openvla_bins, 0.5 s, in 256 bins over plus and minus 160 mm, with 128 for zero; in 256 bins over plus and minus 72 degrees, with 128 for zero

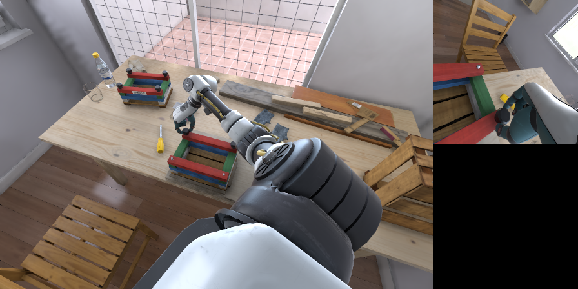R -134 -62 830, 1 59 81, -95 25 -17, 15, tips 14 26 125, 15 70 126, 6 44 74, -10 40 66, -21 39 60. Base. Head -51 54. Camera 793, 0 -59 -81

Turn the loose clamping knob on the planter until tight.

128 129 127 128 172 189 0 131 155 115 133 100 114 128 128 124 128 128 124 129 128 125 128 128 128 128 128
